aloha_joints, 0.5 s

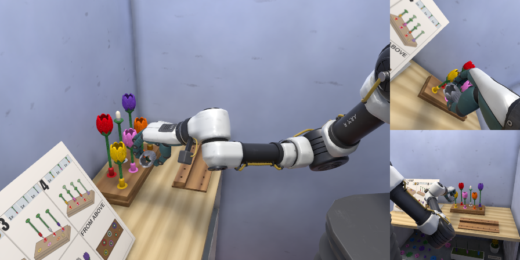R joints -8 37 117 -11 -62 44, 450 -445 156, 30 -32 -90, 85 -35 40, 35, tips 15 22 124, 23 72 125, 6 72 125, -10 42 58, -22 40 53. Torso joints 418. Base. Camera 410 216 597, -11 -87 -48, -99 11 3
[-0.144, 0.638, 2.038, -0.188, -1.085, 0.765, 0.37, 0.015, 0.022, 0.124, 0.023, 0.072, 0.125, 0.006, 0.072, 0.125, -0.010, 0.042, 0.058, -0.022, 0.040, 0.053, 0.418, 0.000, 0.000, 0.000]

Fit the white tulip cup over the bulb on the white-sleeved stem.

[-0.067, 0.726, 1.967, -0.236, -1.124, 1.187, 0.20, 0.015, 0.027, 0.123, 0.023, 0.070, 0.125, 0.006, 0.069, 0.125, -0.010, 0.042, 0.058, -0.022, 0.041, 0.053, 0.418, 0.000, 0.000, 0.000]
